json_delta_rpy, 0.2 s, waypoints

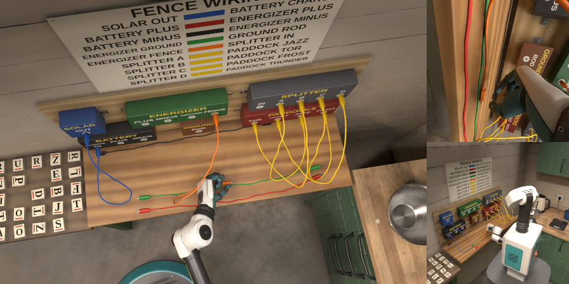R 440 -433 41, 22 -82 -52, 97 25 1, 11, tips 15 28 125, 15 65 126, 6 43 74, -10 40 66, -21 39 60. Base. Camera 244 -340 1293, 26 -8 -96, -29 -96 0

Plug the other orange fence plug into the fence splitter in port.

{"arm": {"position": {"x": -0.1, "y": -1.4, "z": -0.5}, "rotation": {"roll": 0.1, "pitch": 0.0, "yaw": 0.1}, "grip": 0.11, "thumb": {"thumb_x": -0.1, "thumb_y": 0.0, "thumb_z": 0.0}, "index": {"index_x": -0.4, "index_y": -0.2, "index_z": 0.2}, "middle": {"middle_x": 0.0, "middle_y": 0.1, "middle_z": -0.5}, "ring": {"ring_x": 0.0, "ring_y": 0.0, "ring_z": 0.1}, "little": {"little_x": 0.2, "little_y": 0.0, "little_z": 0.1}}, "base": {"forward": 0.1, "left": -0.1, "turn_left": 0.0}}
